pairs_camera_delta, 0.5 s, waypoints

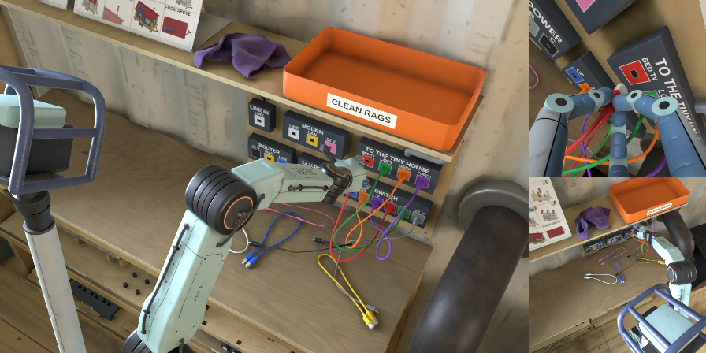R 256 -13 1461, 43 -12 89, 89 -12 -45, 5, tips 0 -14 145, 2 1 140, -11 8 146. Base. Camera 1298, 0 -72 -70

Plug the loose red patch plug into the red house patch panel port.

position x=+11 y=-13 z=+8 rotation rx=+0.4 ry=+0.5 rz=+0.4 grip=-5 thumb thumb_x=+0 thumb_y=+10 thumb_z=-6 index index_x=-3 index_y=-2 index_z=-2 middle middle_x=+12 middle_y=-12 middle_z=-8
